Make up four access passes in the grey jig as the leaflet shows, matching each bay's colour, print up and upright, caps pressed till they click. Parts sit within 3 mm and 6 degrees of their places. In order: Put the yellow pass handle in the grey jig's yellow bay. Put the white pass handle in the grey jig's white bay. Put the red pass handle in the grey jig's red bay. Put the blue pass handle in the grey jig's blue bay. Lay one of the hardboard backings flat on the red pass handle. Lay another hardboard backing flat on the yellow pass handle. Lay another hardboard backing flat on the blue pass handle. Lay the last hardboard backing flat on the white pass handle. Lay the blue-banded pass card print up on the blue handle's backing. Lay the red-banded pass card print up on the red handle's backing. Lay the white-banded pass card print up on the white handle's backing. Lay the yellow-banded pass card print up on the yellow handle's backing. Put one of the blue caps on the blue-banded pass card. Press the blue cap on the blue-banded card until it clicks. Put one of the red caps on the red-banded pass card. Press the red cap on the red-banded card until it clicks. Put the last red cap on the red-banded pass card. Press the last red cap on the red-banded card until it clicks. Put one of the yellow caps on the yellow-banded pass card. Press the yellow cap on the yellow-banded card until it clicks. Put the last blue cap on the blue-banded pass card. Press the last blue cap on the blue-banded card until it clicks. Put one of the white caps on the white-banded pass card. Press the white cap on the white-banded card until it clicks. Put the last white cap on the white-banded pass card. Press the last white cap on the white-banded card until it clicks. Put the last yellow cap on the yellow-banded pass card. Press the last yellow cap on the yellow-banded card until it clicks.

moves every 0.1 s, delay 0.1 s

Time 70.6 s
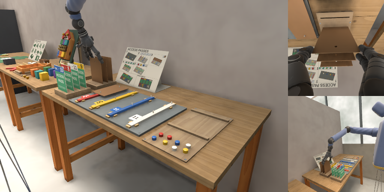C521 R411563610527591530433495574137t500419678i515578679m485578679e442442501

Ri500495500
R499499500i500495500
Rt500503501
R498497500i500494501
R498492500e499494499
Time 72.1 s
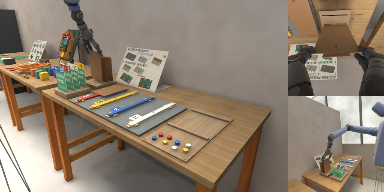C521 R411551609527591530433495574131t500421677i515577678m485572679e442434498

R503499493
R508499484
R514498471e520497478
R518498461e525494470
R522498454499500501500e529495464
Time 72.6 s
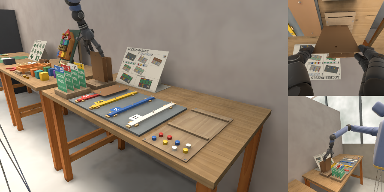C521 R416551601527591530433495574131t500421677i515577678m485572679e447433493

R523499451e530497460
R521499449498500501500e529497458
R518499448498501501500e527498458
R514498448497501502500e525498458
R510499446497500502500e523499458
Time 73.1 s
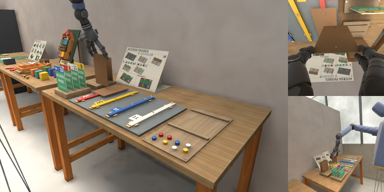C521 R428551573526592529433495574131t500421677i515577678m485572679e462429471

R508500445497500502500e521499457
R508500445497500502500e520500455
R507500446497500502500e518501455
R507500446497500502500e517501454
R507500445496500502500e516502452
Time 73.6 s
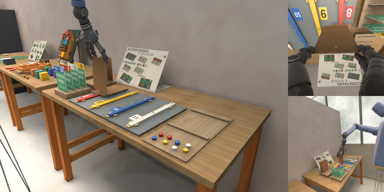C521 R433551544522594526433495574131t500421677i515577678m485572679e474428447

R507500446496500503500e514503450
R506500451497501503500
R507501459496501502500
R510506473494500504500
R514511489493500506500
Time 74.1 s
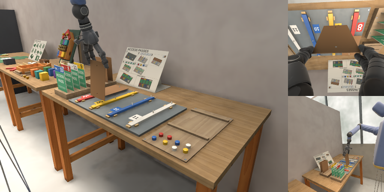C521 R438552518518596521433496574131t500421677i515577678m485572679e480429422

R520514507492500507500e504512500
R525513520492500506500e502510512
R529510530494500505500e500509519
R532509534495500504500e499510523
R533509535496500503500e498510526
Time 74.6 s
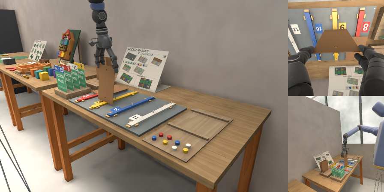C521 R451560526506599508433498575131t500421677i515577678m485572679e482434424

R531512534497500502500e497513529
R530517534498500502500e497516530
R529521533498500502500e496518532
R527525531498500501500e495521533
R525529529499500500500e494524534
